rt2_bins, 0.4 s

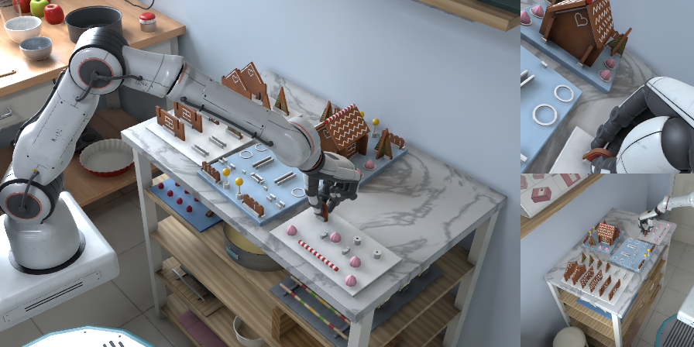R 649 -287 51, 0 0 -100, 100 10 0, 5, tips 21 51 177, 34 77 179, 9 77 179, -14 57 94, -30 56 85. Base. Camera -168 -1126 1031, 48 64 -61, 81 -59 1

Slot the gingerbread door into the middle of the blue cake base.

0 128 128 131 128 128 128 254 129 137 124 127 125 126 127 125 125 128 128 123 129 129 123 128 128 128
